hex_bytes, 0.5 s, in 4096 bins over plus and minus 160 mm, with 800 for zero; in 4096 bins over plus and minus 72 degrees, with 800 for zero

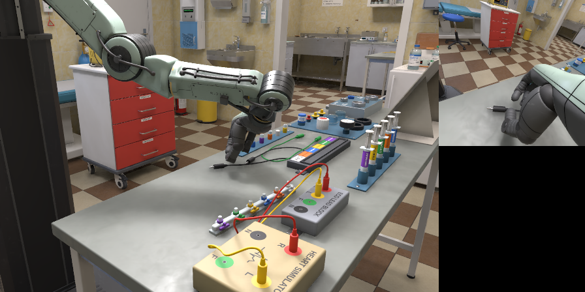R 26 346 889, -35 93 4, 2 -3 100, 9, tips 22 37 129, 23 76 131, 8 53 90, -13 49 80. Base. Camera 375, 0 33 94, 100 -1 0

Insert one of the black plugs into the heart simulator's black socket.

8637F496A8728086E4ED6800800800800800800800800800800800800800800800
